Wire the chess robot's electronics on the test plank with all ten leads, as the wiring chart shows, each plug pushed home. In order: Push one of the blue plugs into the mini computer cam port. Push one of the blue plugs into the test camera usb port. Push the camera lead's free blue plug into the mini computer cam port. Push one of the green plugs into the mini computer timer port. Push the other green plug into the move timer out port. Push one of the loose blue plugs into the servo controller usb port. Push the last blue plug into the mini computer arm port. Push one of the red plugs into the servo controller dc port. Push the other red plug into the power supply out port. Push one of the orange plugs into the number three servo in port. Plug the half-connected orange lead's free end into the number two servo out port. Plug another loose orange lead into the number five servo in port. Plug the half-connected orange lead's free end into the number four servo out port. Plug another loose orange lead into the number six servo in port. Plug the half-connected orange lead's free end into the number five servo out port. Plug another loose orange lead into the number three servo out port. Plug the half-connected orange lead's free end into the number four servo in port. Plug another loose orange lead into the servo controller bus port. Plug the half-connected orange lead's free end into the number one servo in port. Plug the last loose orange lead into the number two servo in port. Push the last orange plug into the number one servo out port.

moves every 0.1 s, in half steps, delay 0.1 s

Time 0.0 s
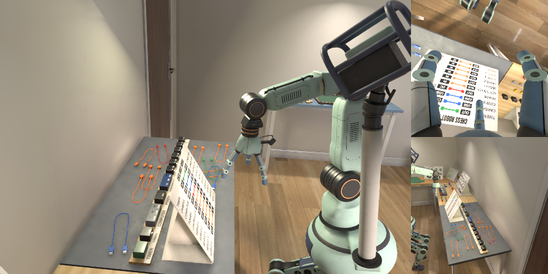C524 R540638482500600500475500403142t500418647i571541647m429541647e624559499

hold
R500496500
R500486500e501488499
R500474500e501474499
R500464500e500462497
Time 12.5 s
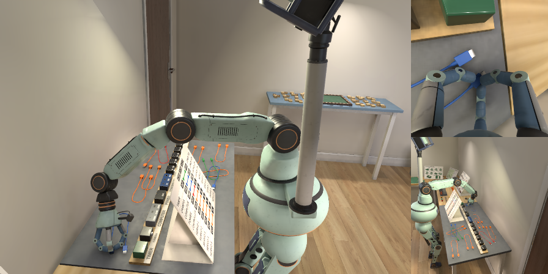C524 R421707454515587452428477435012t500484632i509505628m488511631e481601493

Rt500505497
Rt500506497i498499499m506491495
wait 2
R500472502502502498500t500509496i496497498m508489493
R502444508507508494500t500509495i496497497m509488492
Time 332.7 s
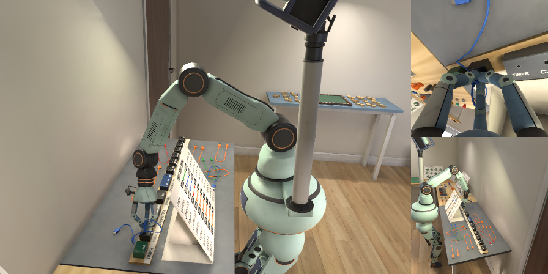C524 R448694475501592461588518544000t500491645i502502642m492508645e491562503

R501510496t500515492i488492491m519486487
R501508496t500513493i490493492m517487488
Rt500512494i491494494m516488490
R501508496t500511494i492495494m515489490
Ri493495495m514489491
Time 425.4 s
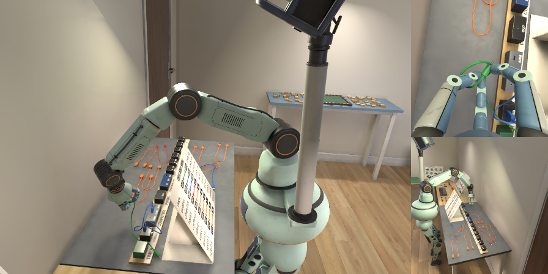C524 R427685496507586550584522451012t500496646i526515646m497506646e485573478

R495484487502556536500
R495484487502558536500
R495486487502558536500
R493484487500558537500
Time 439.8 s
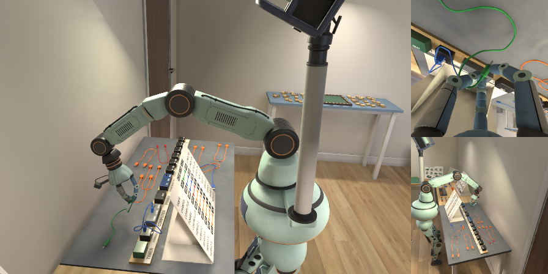C524 R435683497548587488509509599012t500496646i527514646m498506646e479585500

R574504466470492443500
R567506478481496461500
R555510489489498480500
R532506497
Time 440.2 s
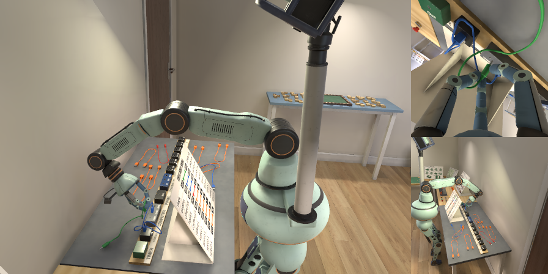C524 R449684491571567479509521597012t500496646i527514646m498507646e477595500

R510502500499500496500
hold
R500500500
hold
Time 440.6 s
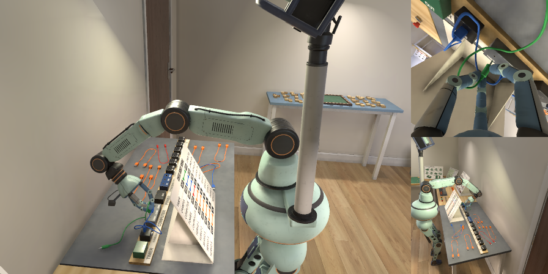C524 R451684491572566479509522597012t500496646i527514646m498507646e477595500

R502502501
R510512498508500498500
R517520494515500494500
R513516493511500495500
R504508499
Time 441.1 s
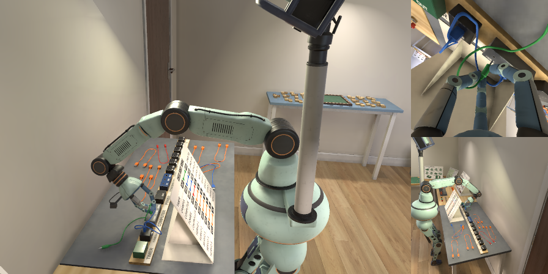C524 R453687490574565483510515598012t500496646i527514646m498507646e477596498

hold
hold
hold
R500500498
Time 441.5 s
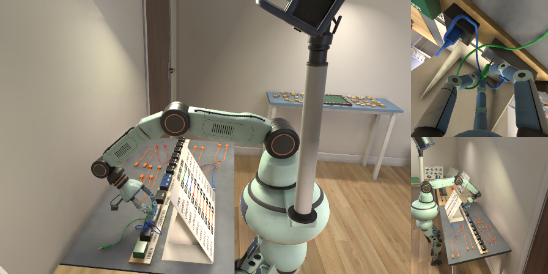C524 R453687490574565483510514598011t500496646i527514646m498507646e477596498

R500498498
R494498499
R489498498
R491500498
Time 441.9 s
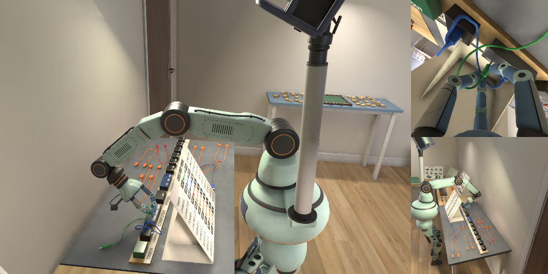C524 R452687490574565483510514598012t500496646i527514646m498507646e477597498

hold
R500502500
hold
hold
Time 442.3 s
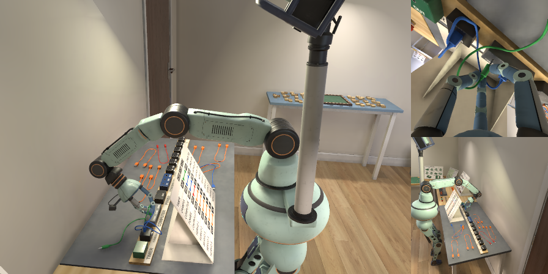C524 R452687490574565483510514598012t500496646i527514646m498507646e477598498

hold
R500502500
R500506500
R500508500
R500508500
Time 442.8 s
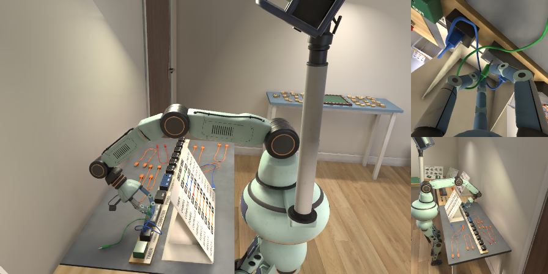C524 R452688490574565483510514598011t500496646i527514645m498507646e477599498

hold
Ri490496497
hold
hold
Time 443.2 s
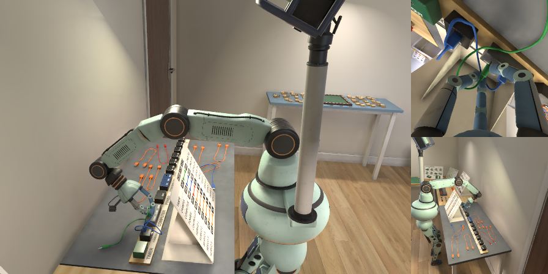C524 R452688490574565483510514598011t500496646i527514645m498506646e477599498

R502504500502500508500
R504506499504500516500m510489493
R504506499504500518500i491496497
R504504499504500518500t500508496i495497499m507490495
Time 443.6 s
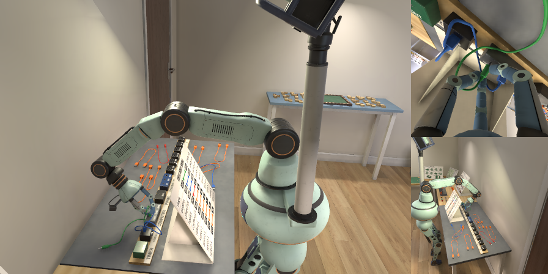C524 R452689490569571484509513599009t500496646i523514645m499507646e478592497

R503504497504500518500t500509496m507490494
R503504497503500514500t500510495i496496499m508489493
R502502500502500508500m509489493
Rt500511495i496496499
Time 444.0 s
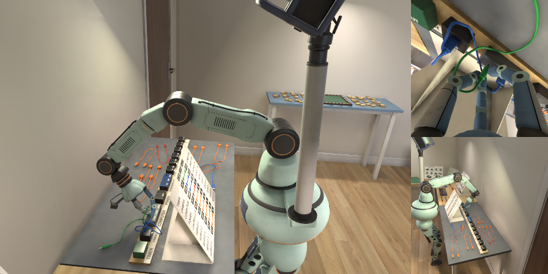C524 R452690490561578486508511599008t500496647i521514644m499507646e479584497

hold
hold
R500502500503500512500t500512493i494495497m511487491
R502502500505500521500t500515492i491493496m514485489
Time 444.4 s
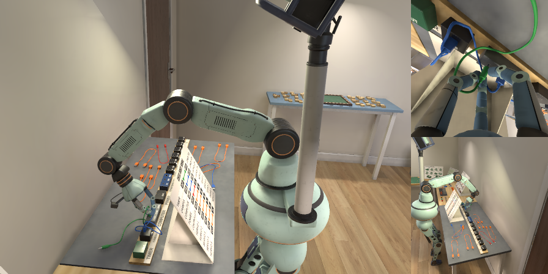C524 R452690490559579487507511599008t500496647i520514644m499507646e480582497

R501498498504500528500t500515491i491493496m514485488
R501500498504500528500
R500500500505500523500m514484489
R500500500504500518500t500512494i498498499m509486492
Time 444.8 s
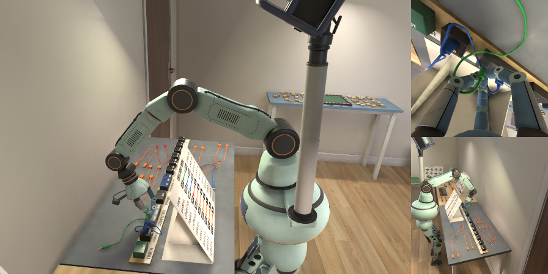C524 R452691490543590490506508599002t500499646i515510642m503508645e484571495

R500500500503498512500t500508497i503501502m504488496
R500502500t500507497i504502502m502489497
R500502500500500500500t500508496i502501501m503488496
hold
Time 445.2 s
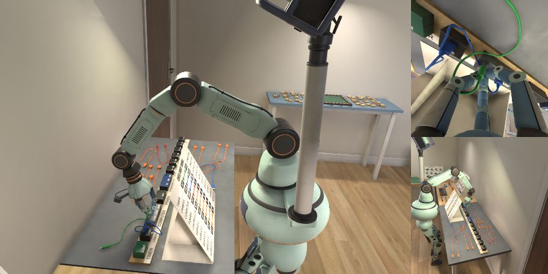C524 R452691490537593492504507600006t500498647i519511644m503508646e486568495

hold
Rt500506496m504494496
Rt500495498i500500501m494499499
Rt500485499i501501502m484505500
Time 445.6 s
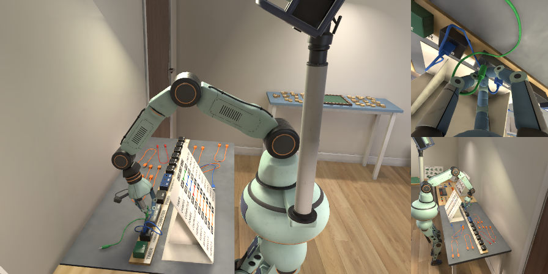C524 R452691490537593492505507600006t500497647i519511644m503509645e485568495

Rt500481500i501501502m480507501
Ri501500502m477504502
Ri500500501m481502501
Rm486500501
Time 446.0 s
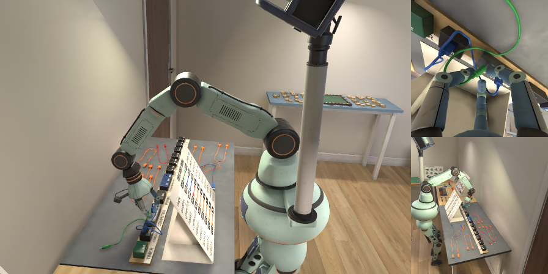C524 R452691490537593492505507600028t500479647i520512646m483512646e485568495

Rt500499500
hold
Rt500504499i496498499m502500500
R500500500t500508497i491495496m510496497
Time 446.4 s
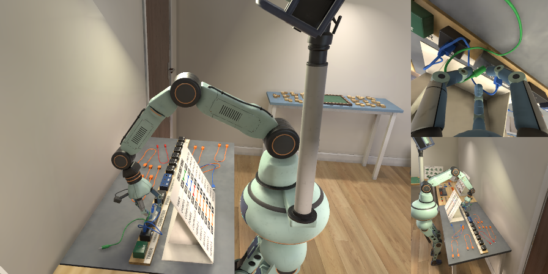C524 R451691490537592492505507600033t500477647i520511647m474513646e485568495

R498500499t500499500i501500500m504500500
R496500499i503501501m502500501
R496500499t500500501i500500501m499501501
R496498501t500498500i502501501m500500501
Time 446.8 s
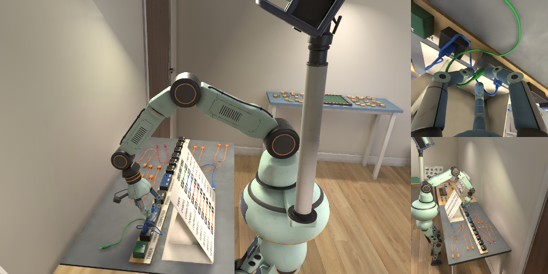C524 R451691490537593492505507600028t500478646i518510646m480512646e485569495

R496498499t500499500
R494498499
R494500499
R494500501
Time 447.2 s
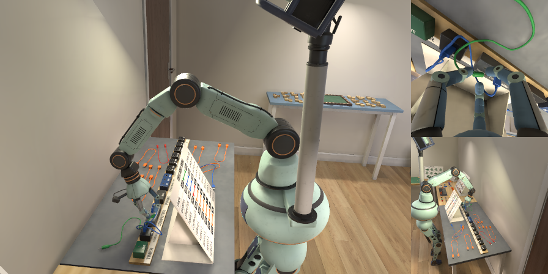C524 R450691490537592492505507600029t500478646i519511646m480511646e485569495

hold
R500500500
hold
hold
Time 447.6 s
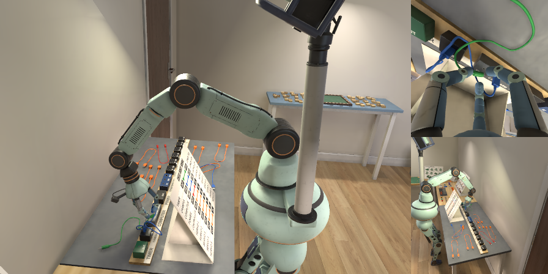C524 R449691490537592492505507600029t500478646i519511647m480511646e485570495

hold
R500492500502496501500
R502486500504488501500
R503486497509472502500
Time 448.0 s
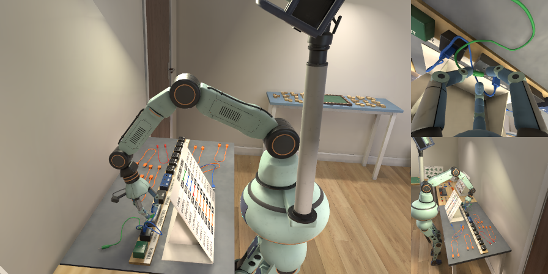C524 R449690490537593494502506600029t500478646i519511647m480511646e486568494

R505490495515460503500
R507494494519450504500
R509500494521444503500
R509506496521442503500
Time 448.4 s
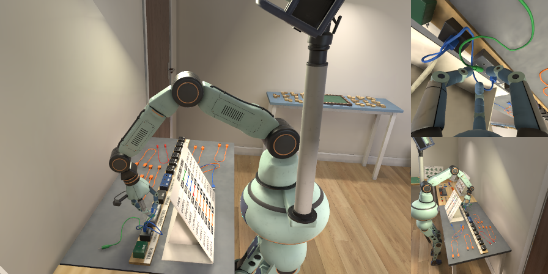C524 R451688490533593516471494596029t500478646i519511647m480511646e488565485

R511510495521442503500
R509512496519446504500
R507512496517454504500
R505508497511472502500
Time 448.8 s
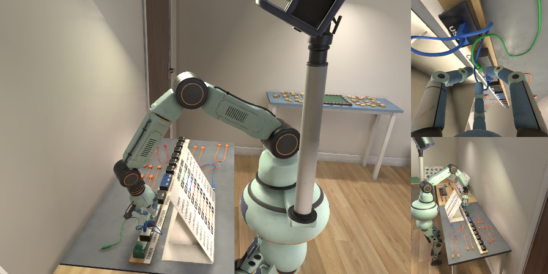C524 R452690489519589541436480574029t500478646i519511647m480511646e490564476

R501504498504490501500
R500500500
hold
hold
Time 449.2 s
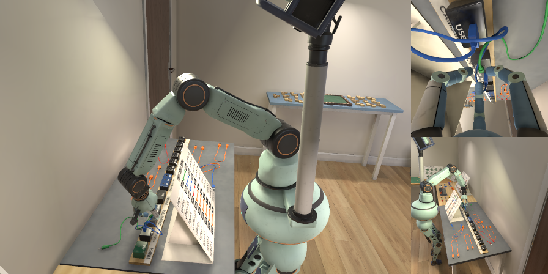C524 R452691489515588545430477568029t500478646i519511647m480511646e490564475

Rm501501501
hold
R499502502502498500500
R497506505506490499500m500501500
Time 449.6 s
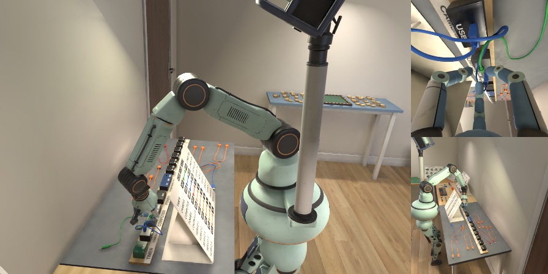C524 R452691489515588545430477568028t500478646i519511647m481511647e490564475

R497508505508486498500
R497512505506490499500
R499512504m499502500
R499512502
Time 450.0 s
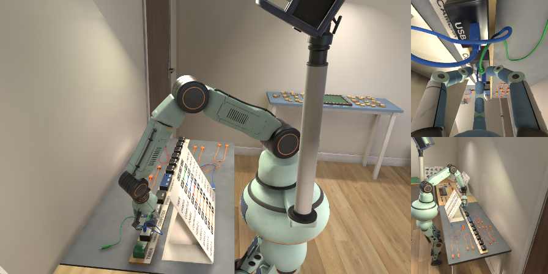C524 R452693490512586550425475561028t500478646i519511647m481511647e489567473

R500510502m499501500
hold
hold
R498504500i500499500
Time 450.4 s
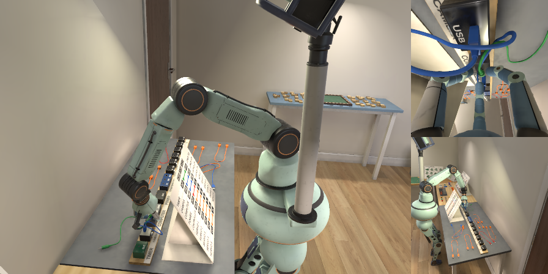C524 R452694490512586550425475561029t500478646i519511646m480512647e489567473

R496502501t500510501i490494500m510494500
R494500501
R494498501i493496500m508495500
Rt500505498i494496497m506496497
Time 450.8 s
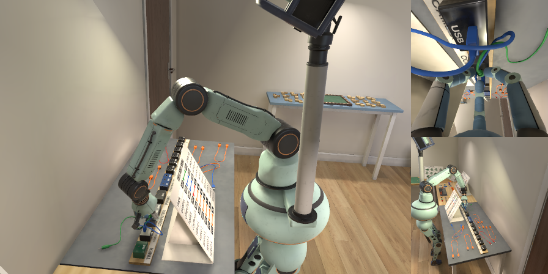C524 R451694490512586550425475561013t500485648i512508647m487507647e489568473

Rt500508496i491494495m508495496
hold
hold
hold
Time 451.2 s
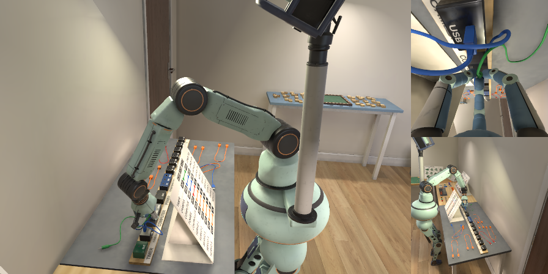C524 R451693490512586550425475561008t500487647i511508647m491505645e489568473

hold
hold
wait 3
R499488496
R496474493500498500500
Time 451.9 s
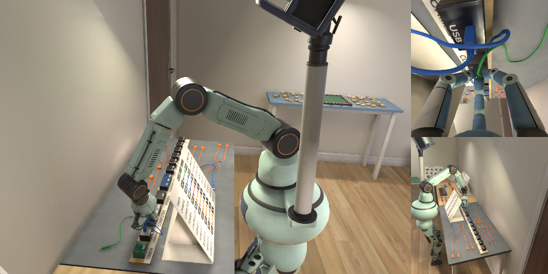C524 R451693490512586550425475561008t500487647i511508647m491504645e489567473

R494464491494490493500
R492464494488478482500
R493470497480464474500
R492474500474456469500t500508497i491493495m506497497
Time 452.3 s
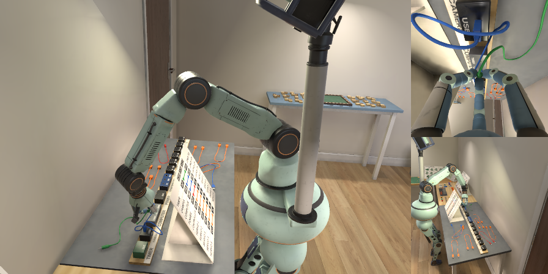C524 R450685489514588544414489550008t500487647i511508647m492504645e491562476

R492476502472452468500t500508496i490492494m507497496
R490478502468450468500t500509496i489492494m507496496
R489480505467448471500
R487482507465448475500t500508496
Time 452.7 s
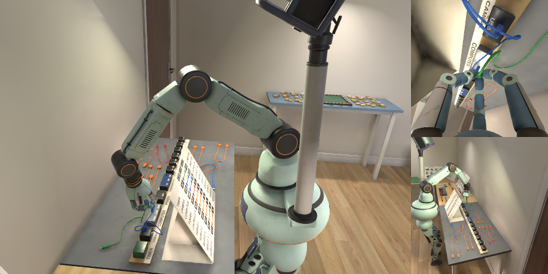C524 R448681489521593530403518513007t500488647i510508647m492504645e492559481

R485482508466448477500
R484486510464446478500
R480490513462446480500
R480492513461448484500
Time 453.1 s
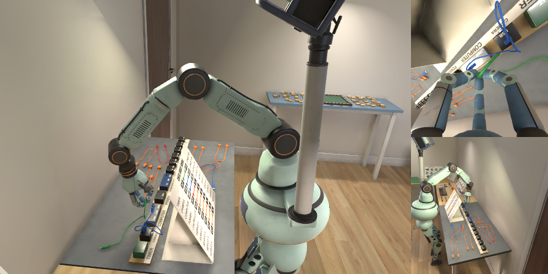C524 R444677490527595514410531469007t500488647i510508647m492504645e491560488

R480492513462446486500
R480492513463448490500
R484494510468456493500
R488496509476468495500
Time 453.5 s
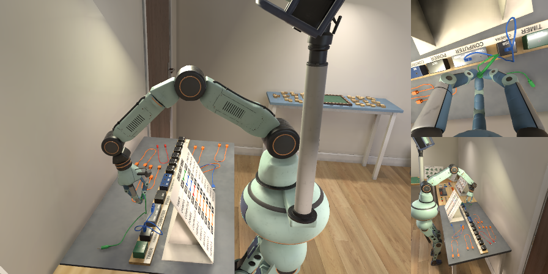C524 R441675492532595500431523431007t500488647i510508647m492504645e488563494

R495498505487482497500t500507497i492491495m506498497
Rt500506497i493492495m505499497
R500500500498498500500i493492496m505499498
Rm504499498
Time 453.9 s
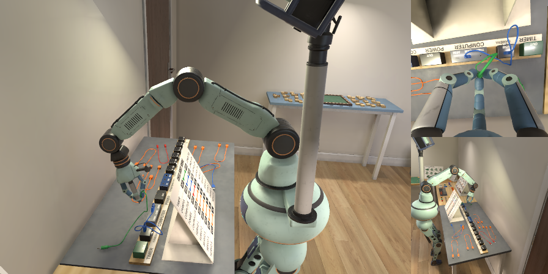C524 R440675493533594497438519424007t500487647i510508647m492504645e488564495

hold
hold
hold
hold
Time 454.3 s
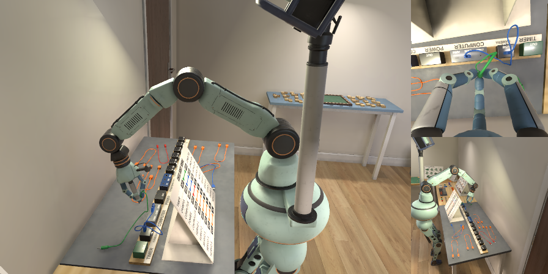C524 R440675493533594497438519424007t500488647i511508647m492504645e488564495

R500502500
R504510499499500496500
R508518498498498490500
R512526499497496486500
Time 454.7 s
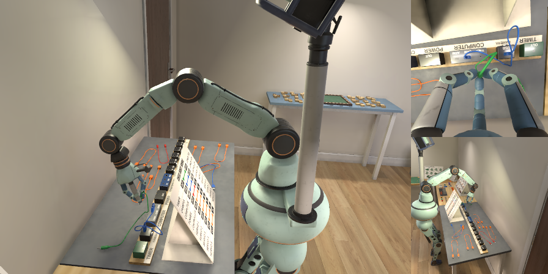C524 R441677493536593496439521423007t500488647i511508647m492504645e487566495

R514532499498494484500
R516534498496494484500
R516532498496496484500i491492495
R512526499497498486500
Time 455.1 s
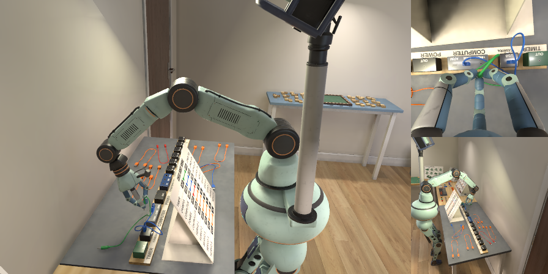C524 R444684493547588496445526421007t500488647i511508647m492504645e482575495

R508520500498498490500
R506512501
R502504500500498498500
hold
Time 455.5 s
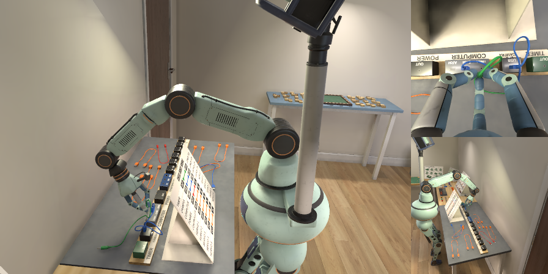C524 R446687492551586495447527420007t500488647i511508647m492504645e481579495

hold
R510500498
R519500494499498502500
R517502494
